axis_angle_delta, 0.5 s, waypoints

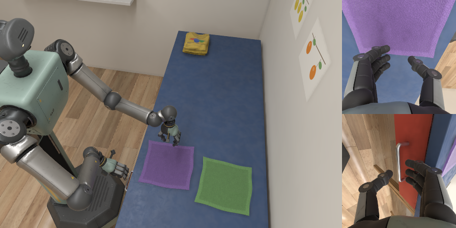R 371 -63 733, 61 -4 -79, 79 -2 62, 28, tips 0 -23 145, 23 22 146, 0 22 146, -23 22 147. L 615 118 866, 1 0 -100, -100 5 -1, 40, tips 0 30 145, 23 -28 147, 0 -28 147, -23 -28 147. Base. Camera 722 -693 2071, -8 64 -77, 99 13 0

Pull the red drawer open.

right position: 2.7 -0.1 -3.9; gripper: 2.7; thumb: 0.0 0.1 0.0; index: 0.0 -0.1 0.0; middle: 0.0 -0.1 0.0; ring: 0.0 -0.1 0.0
left position: 0.0 0.0 0.0; gripper: 4.0; thumb: 0.0 0.0 0.0; index: 0.0 -0.1 0.0; middle: 0.0 0.0 0.0; ring: 0.0 -0.1 0.0
base: 0.0 0.0 0.0
